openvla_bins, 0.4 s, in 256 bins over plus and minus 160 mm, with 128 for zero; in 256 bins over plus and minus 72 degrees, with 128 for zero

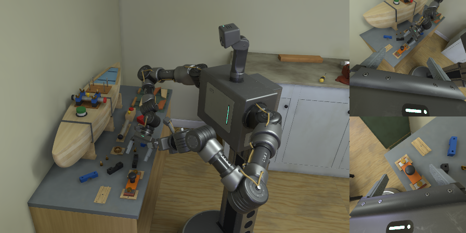R -204 209 1747, -38 91 -14, -85 -29 43, 110. L -47 105 1331, -40 9 91, 89 -19 41, 110. Base. Camera 1273, 4 -85 -52

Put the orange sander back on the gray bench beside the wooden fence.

127 128 128 128 128 128 255 128 128 128 128 128 128 255 128 128 128
